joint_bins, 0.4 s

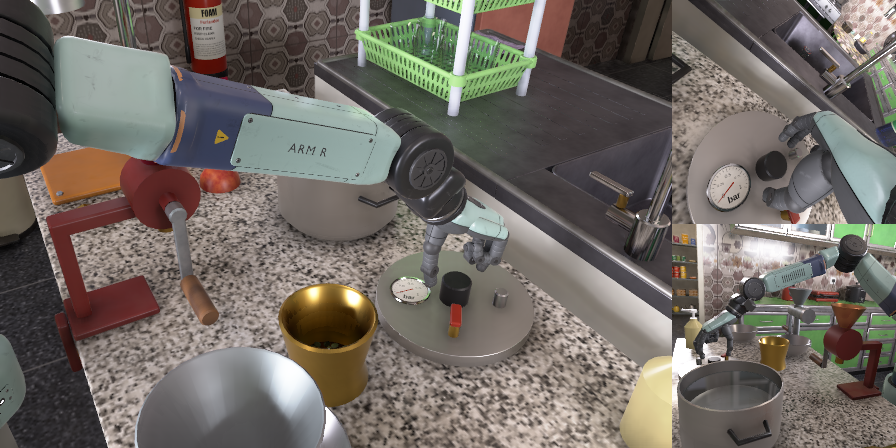R joints 5 52 50 78 -40 31 0, 612 337 870, 0 0 -100, 66 75 0, 63, tips 15 8 124, 24 86 126, 6 86 125, -10 40 65, -22 40 58. Camera 646 -292 1365, -25 78 -58, 95 32 2

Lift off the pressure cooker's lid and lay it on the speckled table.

144 103 145 137 144 145 123 255 128 120 127 128 135 127 128 137 128 128 128 129 128 127 129
